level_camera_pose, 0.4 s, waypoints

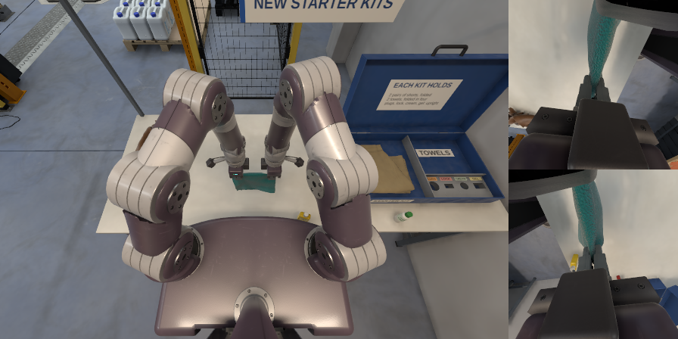R 71 738 361, 0 100 -2, -1 2 100, 9. L -64 738 362, 0 100 1, 1 1 -100, 12. Base. Head 0 62. Camera 1764, 0 88 47, 100 0 0
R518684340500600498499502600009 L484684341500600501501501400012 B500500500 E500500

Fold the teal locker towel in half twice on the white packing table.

R518684340500600498499502600005 L484684341500600501501501400007 B486589500
